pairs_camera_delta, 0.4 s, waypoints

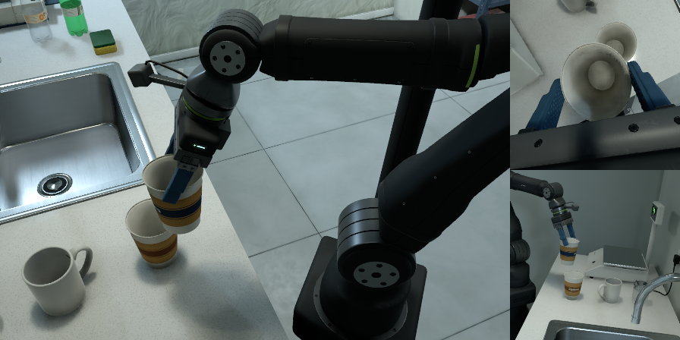R -122 5 700, -43 69 59, -11 -68 72, 78. Camera 733, 0 -73 -69

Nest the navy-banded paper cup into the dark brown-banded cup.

position x=-51 y=-7 z=+34 grip=-2
